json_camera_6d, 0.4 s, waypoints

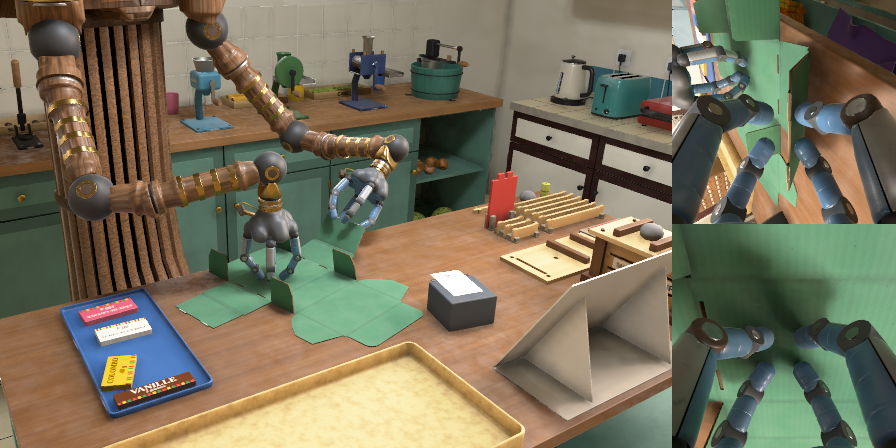R -165 127 1705, -2 92 39, 100 -1 7, 36, tips 0 -28 179, 27 0 179, 0 28 179, -27 0 179. L 20 -10 1877, -55 76 -34, -28 22 93, 36, tips 0 28 179, 28 0 179, 0 -28 178, -29 0 179. Base. Camera 807, 2 -92 -39
{"right": {"position": [-0.165, 0.127, 1.705], "rotation": [-0.067, -0.390, 0.918, 0.998, -0.006, 0.070], "gripper": 0.036, "thumb": [0.000, -0.028, 0.179], "index": [0.027, 0.000, 0.179], "middle": [0.000, 0.028, 0.179], "ring": [-0.027, 0.000, 0.179]}, "left": {"position": [0.020, -0.010, 1.877], "rotation": [-0.786, -0.612, -0.088, -0.278, 0.223, 0.935], "gripper": 0.036, "thumb": [0.000, 0.028, 0.179], "index": [0.028, 0.000, 0.179], "middle": [0.000, -0.028, 0.178], "ring": [-0.029, 0.000, 0.179]}, "base": [0.000, 0.000, 0.000]}

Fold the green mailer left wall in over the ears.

{"right": {"position": [-0.166, 0.139, 1.710], "rotation": [-0.067, -0.391, 0.918, 0.998, -0.006, 0.070], "gripper": 0.047, "thumb": [0.000, -0.031, 0.181], "index": [0.033, 0.001, 0.182], "middle": [-0.002, 0.035, 0.182], "ring": [-0.033, 0.000, 0.182]}, "left": {"position": [-0.009, -0.052, 1.919], "rotation": [-0.809, -0.545, -0.222, -0.336, 0.118, 0.934], "gripper": 0.036, "thumb": [0.000, 0.028, 0.178], "index": [0.028, 0.000, 0.178], "middle": [0.000, -0.028, 0.178], "ring": [-0.028, 0.001, 0.179]}, "base": [0.000, 0.000, 0.000]}
